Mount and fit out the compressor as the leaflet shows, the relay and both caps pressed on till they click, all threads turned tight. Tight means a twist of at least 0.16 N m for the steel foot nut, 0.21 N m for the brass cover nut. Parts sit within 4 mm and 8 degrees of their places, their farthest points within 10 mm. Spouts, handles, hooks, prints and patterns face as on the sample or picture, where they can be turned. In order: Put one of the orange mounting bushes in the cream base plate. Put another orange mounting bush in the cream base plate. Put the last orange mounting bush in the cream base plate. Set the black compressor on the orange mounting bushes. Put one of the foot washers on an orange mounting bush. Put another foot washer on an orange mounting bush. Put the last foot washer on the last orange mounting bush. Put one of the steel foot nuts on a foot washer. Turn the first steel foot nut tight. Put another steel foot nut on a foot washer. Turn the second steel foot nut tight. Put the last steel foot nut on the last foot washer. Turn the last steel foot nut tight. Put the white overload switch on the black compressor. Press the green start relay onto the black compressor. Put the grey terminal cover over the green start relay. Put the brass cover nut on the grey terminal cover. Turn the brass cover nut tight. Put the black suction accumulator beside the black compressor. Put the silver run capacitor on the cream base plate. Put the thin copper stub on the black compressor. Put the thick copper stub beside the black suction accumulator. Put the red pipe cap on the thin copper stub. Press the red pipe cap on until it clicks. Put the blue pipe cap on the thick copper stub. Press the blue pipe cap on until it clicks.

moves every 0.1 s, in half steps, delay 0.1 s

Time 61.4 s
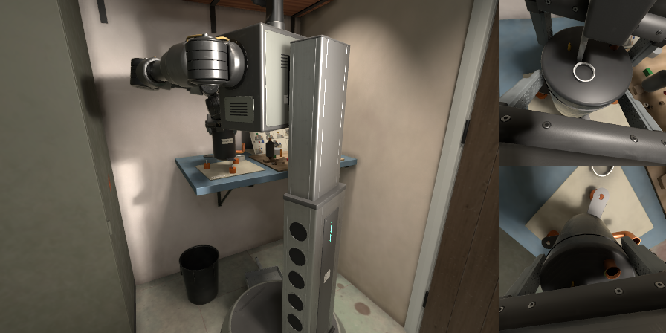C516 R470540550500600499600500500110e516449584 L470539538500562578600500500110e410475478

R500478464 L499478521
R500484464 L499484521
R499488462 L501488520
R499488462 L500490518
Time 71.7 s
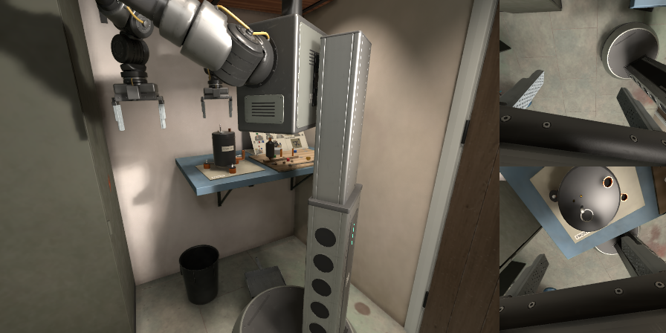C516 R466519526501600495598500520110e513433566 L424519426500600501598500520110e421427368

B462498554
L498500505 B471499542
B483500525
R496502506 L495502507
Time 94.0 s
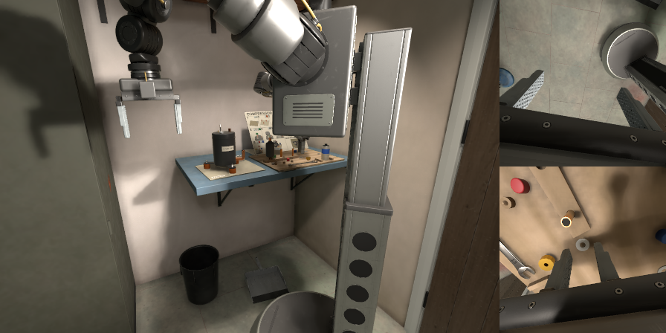C516 R578578585500600500483500598034e524482578 L444519397500600500593500537110e451428339

R500504500
hold
hold
hold
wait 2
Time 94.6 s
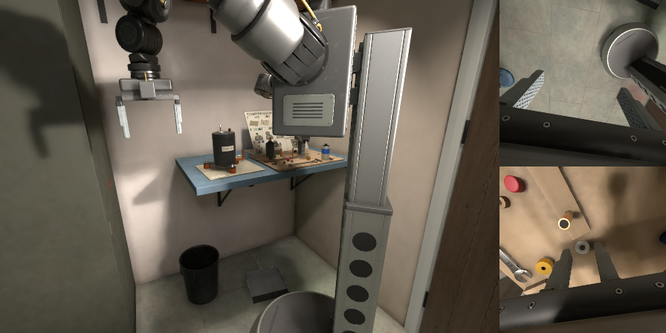C516 R578580585500600500482500598034e525483578 L444519397500600500593500537110e451428339

R499500498
hold
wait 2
R500508500
R500518500
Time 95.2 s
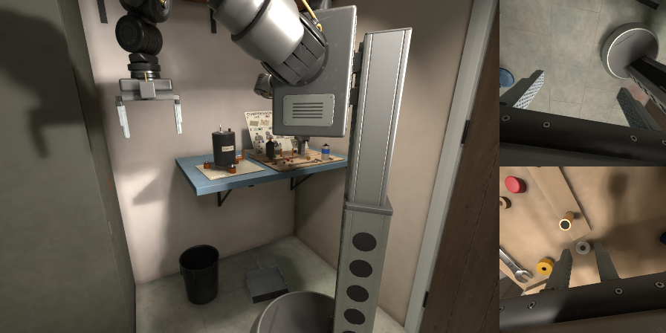C516 R578580585500600500482500598034e525483578 L444519397500600500593500537110e451428339

R500522500
R502518499
R499510498
hold
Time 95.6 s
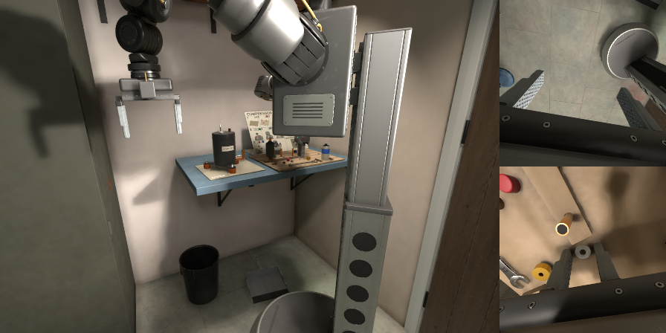C516 R578584585500600500482500598034e525486577 L444519397500600500593500537110e451428339

R500500500500500500497
hold
hold
R500500500500500500497
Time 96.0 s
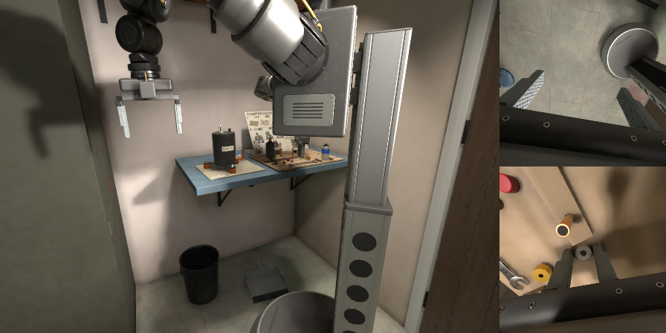C516 R578584585500600500482500598031e525486577 L444519397500600500593500537110e451428339

hold
R500500500500500500497
hold
R500502500500500500497
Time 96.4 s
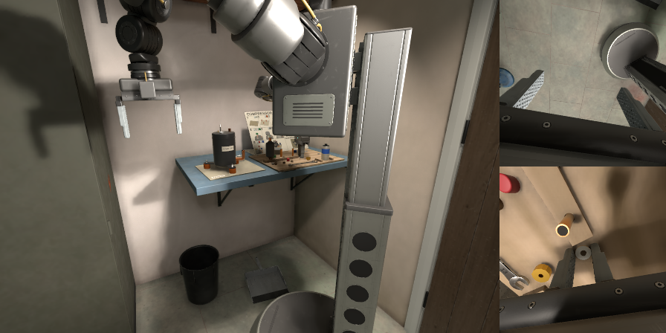C516 R578584585500600500482500598025e525486577 L444519397500600500593500537110e451428339

hold
R500500500500500500497
hold
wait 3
R500488500
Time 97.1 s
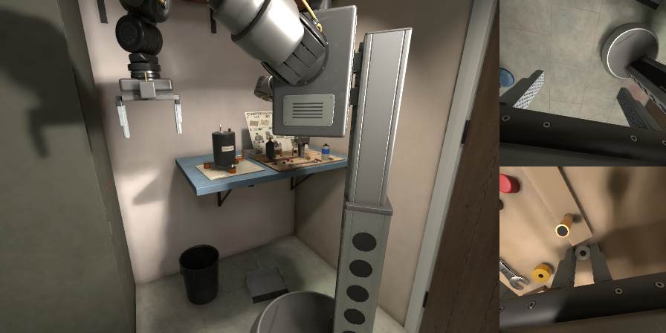C516 R577584585500600500482500598022e525486577 L444519397500600500593500537110e451428339

R500472500
R500442500
R499416498
R488400495500502500500e485400492
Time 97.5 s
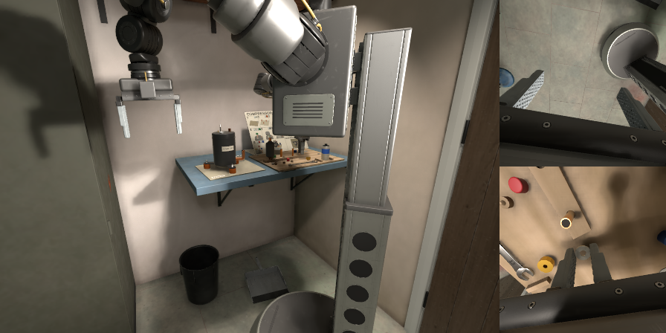C516 R578577585500600500482500598022e524482577 L444519397500600500593500537110e451428339

R475398490500504500500e481384481
R452408484501506497500e455400456
R430426478500510496500
R404444471500512496500
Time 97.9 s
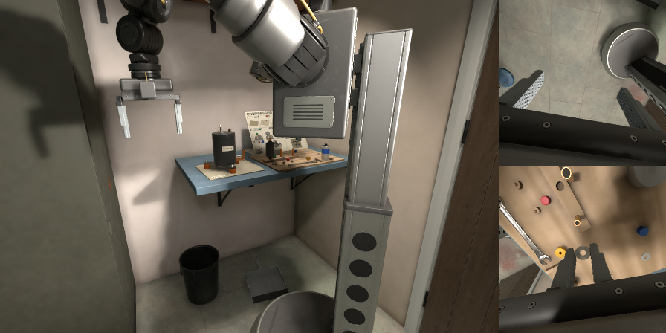C516 R573559583500600501484499599022e519462573 L444519397500600500593500537110e451428339

R389458467500514496500
R383464466500516496500
R382466464500516496500
R381466462500516496500
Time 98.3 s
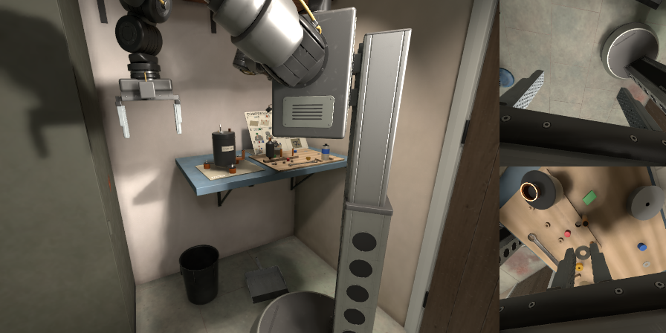C516 R552549577504600501494499600022e500454553 L443519397500600500593500537110e451428339

R384466463498516496500
R382464464498516496500e456472379
R383466466500516496500e467474384
R383466466500516496500e479474394
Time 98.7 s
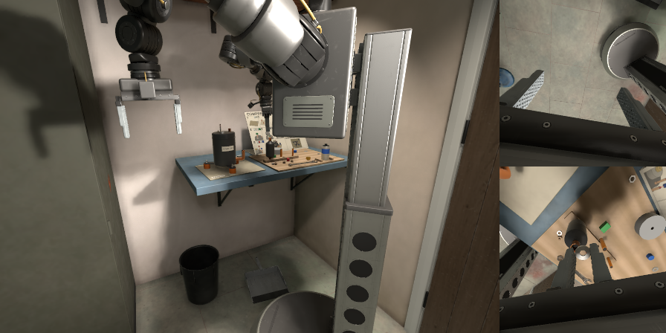C516 R525541569508600500507500600022e487449527 L444519397500600500593500537110e451428339

R383466466498516496500
R383464466498516496500e501462428
R385466465498516496500e508456442
R383466466500516496500e509464457
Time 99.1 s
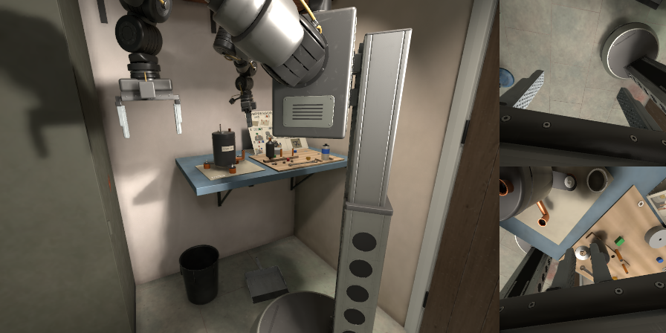C516 R501534561511599498517500598022e484444507 L444519397500600500593500537110e451428339

R383466466500516496500
R382466464498516496500
R381464465498516496500
R383466466498516496500
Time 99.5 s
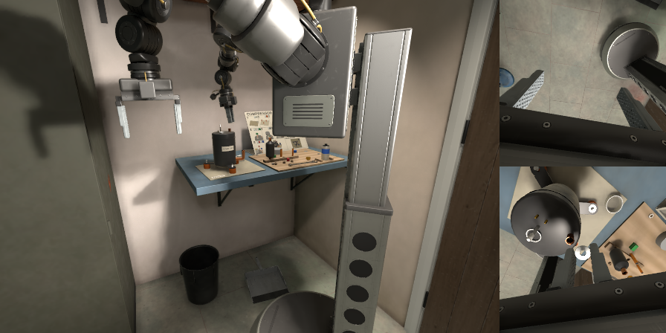C516 R477527554515599496528499596022e486438500 L444519396500600500593500537110e451428339

R389468467498516496500
R399480469496514497500
R411496476497512499500
R430522482497510499500
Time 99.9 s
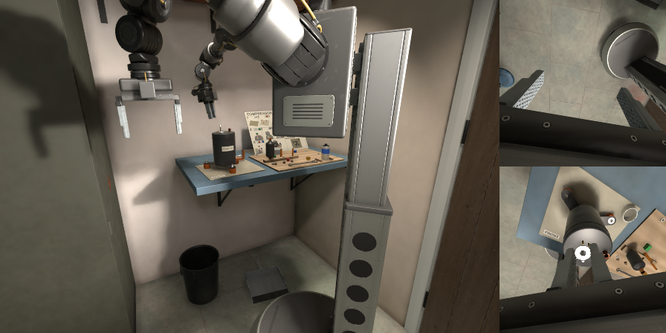C516 R455522547517598494537499593022e487436507 L444519397500600501593500537110e451428339

R451546487497508499500
R471580492
R487604496
R496622500500502500500
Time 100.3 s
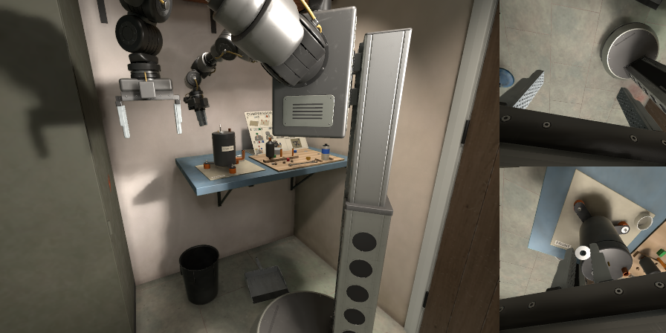C516 R446530545518598492541500591022e485444515 L444519397500600500593500537110e451428339

R498626501e477592494
R501624502e480594497
R500614500
R500594500
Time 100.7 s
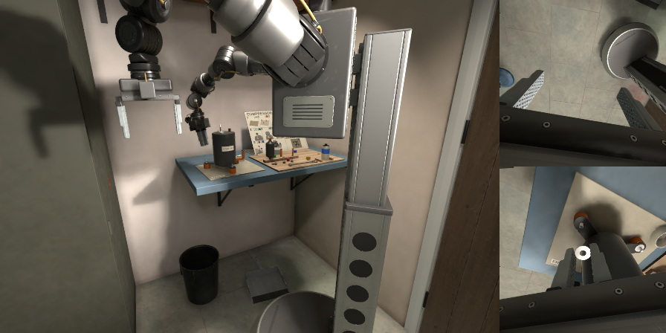C516 R445558544518598492542500591022e481462515 L444519397500600500593500537110e451428339

R502574499e496564506
R501550502e497548504
R500532500e500532500 Le500500500
R500512500501500502500e498516496
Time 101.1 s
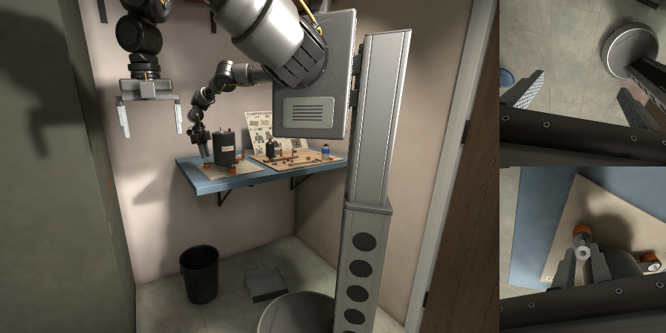C516 R445572544518598492542500591022e480475517 L444519397500600500593500537110e452428339

Re498502496
R502502499
hold
hold
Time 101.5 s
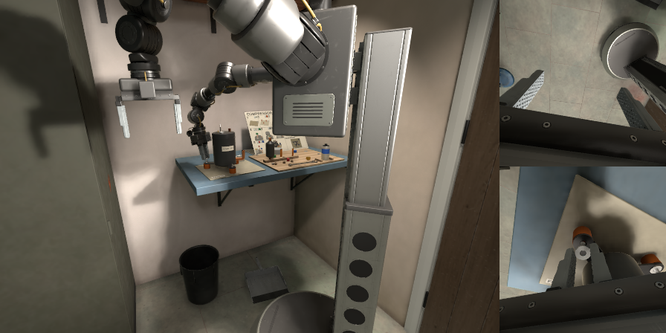C516 R445573544517598492542500591022e480477517 L444519397500600500593500537110e451428339

hold
R500504500
R501510502
R501514502
R501516502
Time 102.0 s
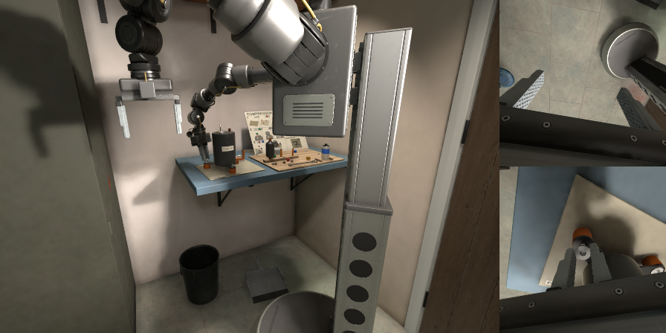C516 R445574544517598492542500591022e480478517 L444519397500600500593500537110e451428339

R500518500
R500516500
hold
hold
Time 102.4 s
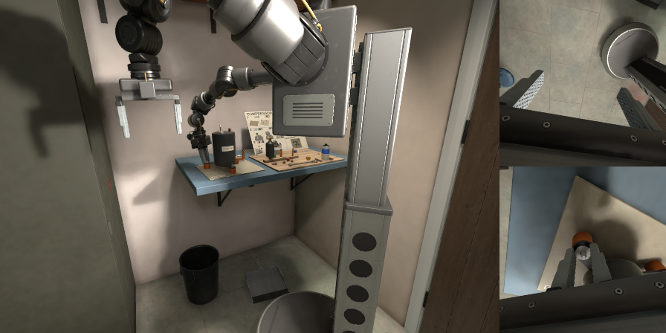C516 R445577544517598492542500591022e480481518 L444519397500600500593500537110e451428339

hold
R500502500
R500502500500500500508
hold
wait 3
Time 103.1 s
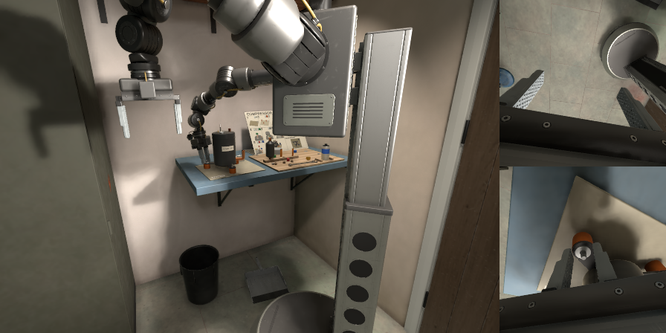C516 R445578544517598492542500591030e480481519 L444519397500600500593500537110e451428339

hold
R500488500
R500472500
R500442500
R500416500
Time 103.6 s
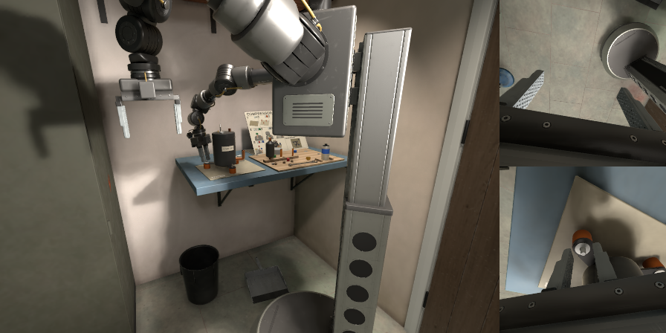C516 R445574545517598492542500591030e480479518 L444519397500600500593500537110e451428339

R500392500
R502380499
R502372499
R503374501e520406503
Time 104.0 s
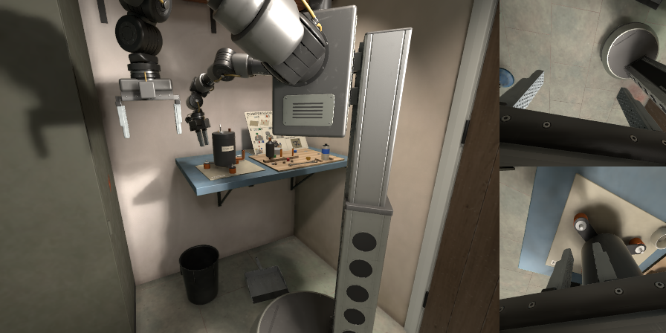C516 R445552545517598492542500591030e480465514 L444519397500600500593500537110e451428339

R505386504e525410510
R511400508499500498504e528420510
R522426516500500500500e521440505
R536452526
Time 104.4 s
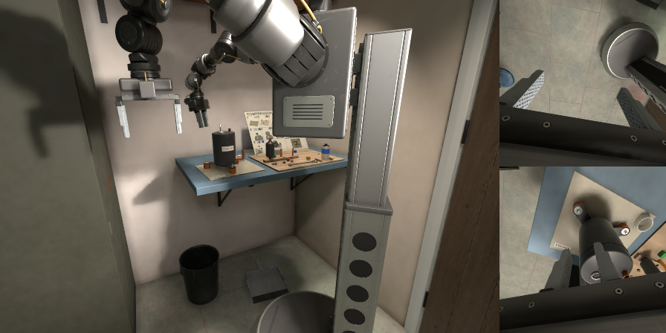C516 R447530546517598493542500591034e484447514 L444519397500600500593500537110e451428339

R555484541501502502500
R570508556e506482495
R584526567501502502500e504492503
R594536573502502504500e500506513
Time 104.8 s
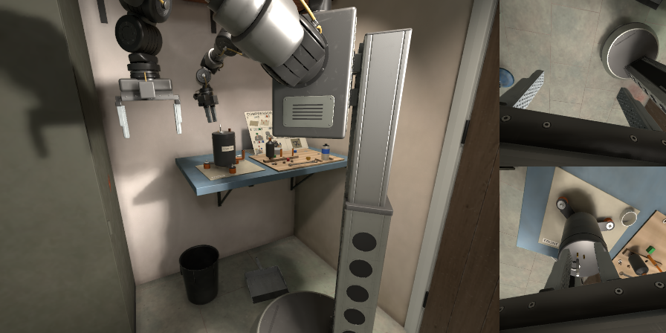C516 R458527555516599493543500590034e486440513 L443519396500600501593500537110e451428339

R595540575e497518520
R594542573502500504500
R594542573502500504500
R596542572502502504500
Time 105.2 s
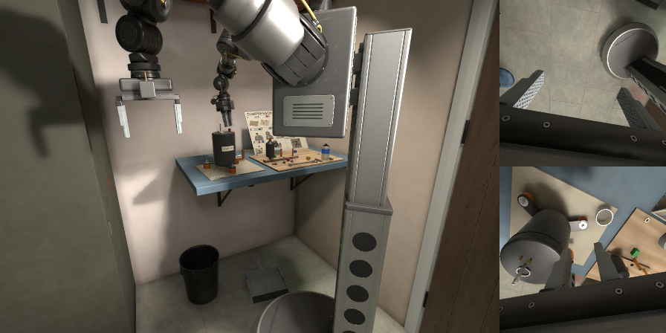C516 R477535570513599493544501590034e486443518 L444519397500600500593500537110e451428339

R598542573504502503500
R601542569504502503500
R601542565502502504500
R602540562502502504500
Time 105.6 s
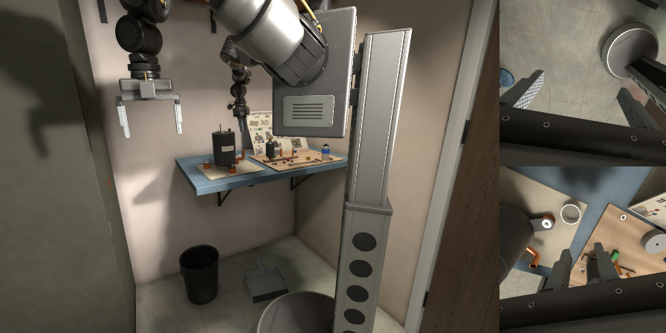C516 R495543582511599495545500590034e488449529 L444519397500600500593500537110e451428339

R603542560e530530577
R606542558504502503500
R607542555
R608540552502502504500
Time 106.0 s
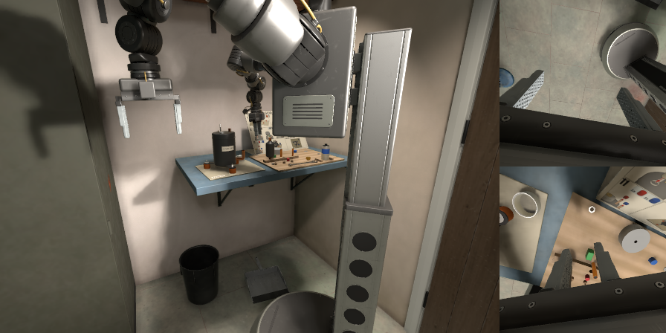C516 R518553596508600496546500589034e494455545 L444519397500600501593500537110e451428339

R609540550502502504500
R609540545502502504500
R611542542504502503500
R612542539504502503500
